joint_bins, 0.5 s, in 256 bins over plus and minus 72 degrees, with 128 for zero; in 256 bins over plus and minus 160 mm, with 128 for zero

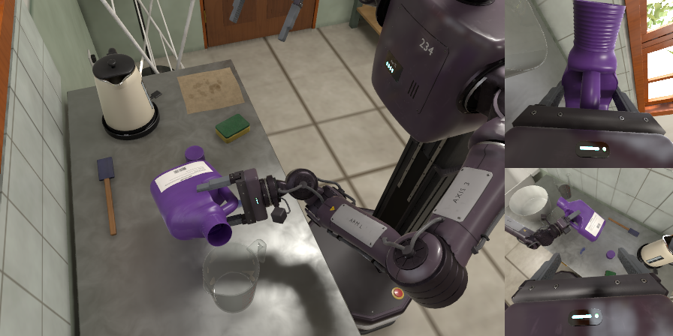R joints 22 105 23 142 -60 27 -56, 393 -187 446, 54 42 -73, 64 -77 3, 110. L joints 68 33 -120 104 65 -56 117, 587 58 190, 98 -13 -16, 9 -46 89, 86. Torso joints 816. Camera 638 512 913, -19 -58 -79, -95 31 0

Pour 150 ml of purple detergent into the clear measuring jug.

128 128 128 128 128 128 128 255 120 127 132 123 139 143 150 162 128
